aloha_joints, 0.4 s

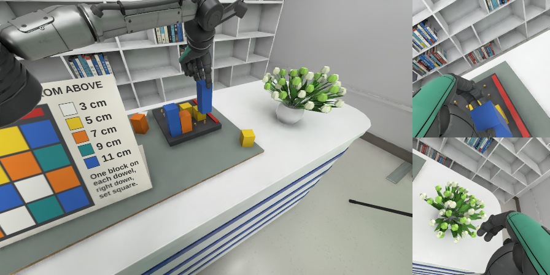R joints -7 127 49 53 121 -86 -16, 579 -468 402, -1 1 -100, 98 20 -1, 63, tips 15 8 125, 24 86 126, 6 85 125, -10 40 66, -21 39 59. L joints 129 9 -98 59 75 -78 85, 733 7 203, 10 -19 -98, -87 -49 1, 35, tips 15 -21 124, 24 -71 125, 6 -71 125, -10 -43 56, -22 -41 51. Torso joints 96. Base. Head 0 22. Camera 243 0 390, 75 0 -66, 0 -100 0
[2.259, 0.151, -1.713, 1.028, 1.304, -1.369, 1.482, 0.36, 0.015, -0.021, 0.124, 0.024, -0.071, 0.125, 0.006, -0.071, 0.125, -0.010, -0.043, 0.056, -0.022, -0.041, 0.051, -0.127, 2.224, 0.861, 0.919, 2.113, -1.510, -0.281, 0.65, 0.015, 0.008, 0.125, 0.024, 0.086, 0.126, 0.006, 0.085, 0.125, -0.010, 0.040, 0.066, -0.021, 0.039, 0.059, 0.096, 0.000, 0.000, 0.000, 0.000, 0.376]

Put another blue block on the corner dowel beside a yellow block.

[2.207, 0.181, -1.729, 1.093, 1.255, -1.328, 1.537, 0.21, 0.017, -0.038, 0.120, 0.023, -0.063, 0.124, 0.006, -0.063, 0.123, -0.010, -0.043, 0.056, -0.022, -0.041, 0.051, -0.126, 2.223, 0.861, 0.920, 2.113, -1.510, -0.280, 0.66, 0.015, 0.008, 0.125, 0.024, 0.085, 0.126, 0.006, 0.085, 0.125, -0.010, 0.040, 0.065, -0.021, 0.039, 0.059, 0.096, 0.000, 0.000, 0.000, -0.001, 0.376]
